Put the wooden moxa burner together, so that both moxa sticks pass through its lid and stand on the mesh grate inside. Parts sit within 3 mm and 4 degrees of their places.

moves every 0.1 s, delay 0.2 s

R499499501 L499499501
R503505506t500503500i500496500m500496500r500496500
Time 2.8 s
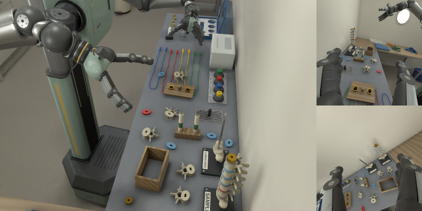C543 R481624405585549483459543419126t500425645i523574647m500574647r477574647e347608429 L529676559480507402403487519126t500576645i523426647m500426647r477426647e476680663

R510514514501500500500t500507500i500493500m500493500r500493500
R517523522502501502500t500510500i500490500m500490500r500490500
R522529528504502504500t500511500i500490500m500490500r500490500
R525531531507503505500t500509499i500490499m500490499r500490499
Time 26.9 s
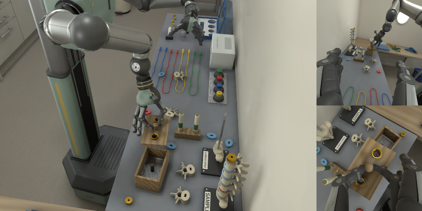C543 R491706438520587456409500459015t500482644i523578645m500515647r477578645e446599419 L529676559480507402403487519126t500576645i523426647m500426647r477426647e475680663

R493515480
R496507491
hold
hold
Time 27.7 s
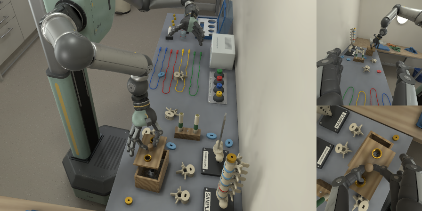C543 R488714426517588455407500464015t500482644i523578645m500515647r477578645e439605414 L529676559480507402403487519126t500576645i523426647m500426647r477426647e475680663

R504503479503502506500
R503504484502501505500
R503503489501501502500
R502502494
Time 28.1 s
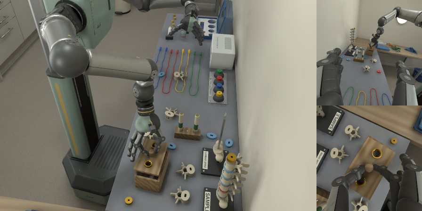C543 R490716418509590458406494467015t500482644i523578645m500515647r477578645e436609412 L529676559480507402403487519126t500576645i523426647m500426647r477426647e475680663

R500502498498500498500
R498503502496500497500e502507499
R497505503496500496500
R497506503496500496500e503511499
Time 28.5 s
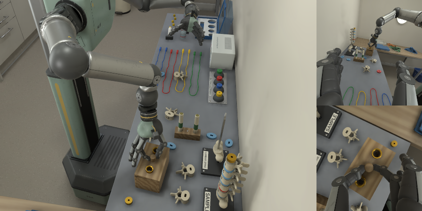C543 R490717415509590457406493467015t500482644i523578645m500515647r477578645e436611411 L529676559480507402403487519126t500576645i523426647m500426647r477426647e475680663

Re503506500
hold
hold
hold
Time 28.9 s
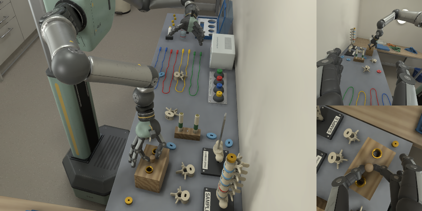C543 R490719416512587453405496468015t500482644i523578645m500515647r477578645e436613411 L529676559480507402403487519126t500576645i523426647m500426647r477426647e475680663

Rt500510497m500484494
Rt500502499m500496499
R499499500t500499500m500501500
hold
Rt500499500
R498498500m500500499
R497490505t500496500m500503500
R497481511t500494500i500510495m500507500r500510495
R500477519500497500500i500515491m500506500r500514492
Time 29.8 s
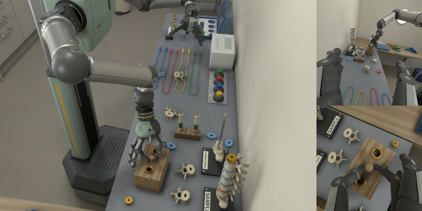C543 R490718416512587453405496468020t500480645i523578645m500517647r477578645e436613411 L529676559480507402403487519126t500576645i523426647m500426647r477426647e475680663

R504476526501492500500t500497500i500516491r500517489
R512480534502483500500t500500501i500513491r500515489
R518485541502474500500t500501500i500511492r500511492
R521489543502469500500i500505496r500507495e506492505
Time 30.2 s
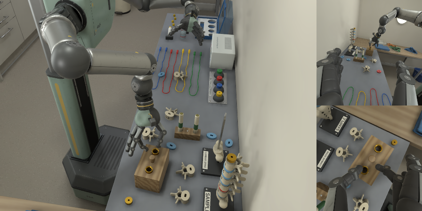C543 R491709426517588455409497459031t500475645i523593637m500523647r477592637e437608413 L529676559480507402403487519126t500576645i523426647m500426647r477426647e475680663

R521491542503469501500i500507494r500504497
R522493542503468501500i500504496r500502498
R524495542503468501500
R523497541503471501500
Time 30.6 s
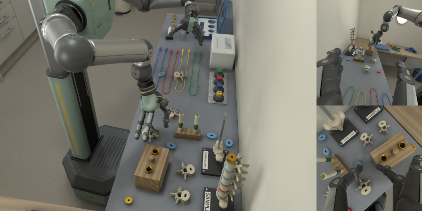C543 R501704445533589470437498423030t500476645i523601631m500523647r477601630e440606414 L529676559480507402403487519126t500576645i523426647m500426647r477426647e475680663

R522498538503475501500e513498507
R518501532502483501500
R513503524501491500500
R506503513
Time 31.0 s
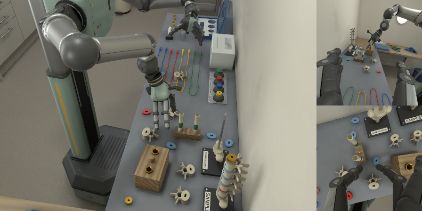C543 R512703463540591488473500404030t500476645i523602629m500523647r477602629e446605418 L529676559480507402403487519126t500576645i523426647m500426647r477426647e475680663

hold
hold
hold
R499499500
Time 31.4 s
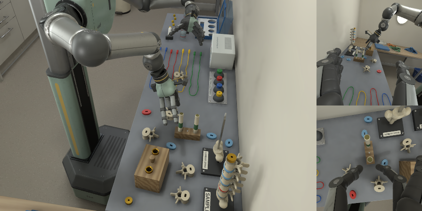C543 R514705468540591491478500403030t500476645i523602629m500523647r477602629e449605419 L529676559480507402403487519126t500576645i523426647m500426647r477426647e475680663

hold
R501502499
R504508498
R506514497t500503500m500496500
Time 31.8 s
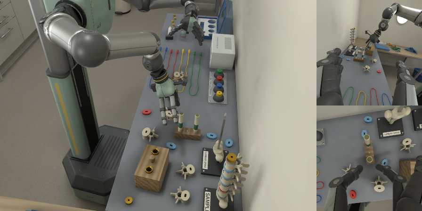C543 R515705468541591491478500403030t500476645i523602629m500523647r477602629e449606419 L529676559480507402403487519126t500576645i523426647m500426647r477426647e475680663

R507518497t500505500m500495500
R507517497m500495500
R505514498t500505500m500495500
R503509499t500505500m500495500
